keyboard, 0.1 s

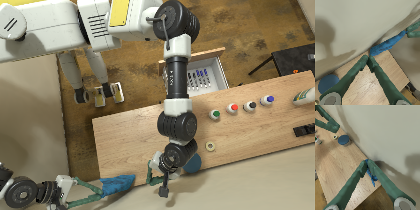R -226 715 -186, 67 71 -22, -31 0 -95, 3. L -21 711 -136, -36 80 -48, -87 -11 48, 0. Camera 1238, 0 98 22, 100 0 0

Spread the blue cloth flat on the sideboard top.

R> z3 L> z5
